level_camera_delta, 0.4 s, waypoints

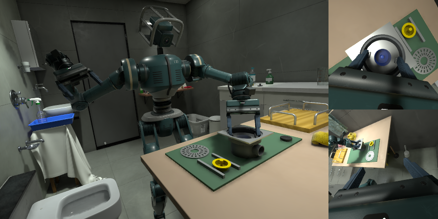R -301 17 611, 67 62 -39, -67 30 -68, 110. L 273 233 562, -13 90 -42, -95 1 31, 81. Base. Camera 322, -2 20 98, 99 10 0

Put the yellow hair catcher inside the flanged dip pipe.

L493470495500500500460 B500500500
